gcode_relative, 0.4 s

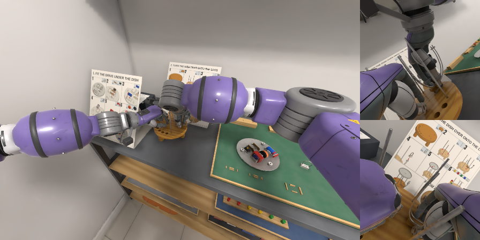R 589 -4 81, 4 1 -100, 93 -36 4, 14, tips 15 33 124, 23 62 125, 6 63 124, -10 43 56. L 588 64 81, 37 -45 -81, -52 63 -58, 0, tips 15 -39 123, 16 -56 125, 6 -43 74, -10 -40 66. Base. Head 0 39. Camera 185 0 427, 78 0 -63, 0 -100 0

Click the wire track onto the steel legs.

T1 G91 G1 X0.0 Y0.5 Z-2.4 A-2.0 B0.0 C0.5 S0.2
T2 G91 G1 X0.0 Y0.0 Z0.0 A0.0 B0.0 C0.0 S16.3
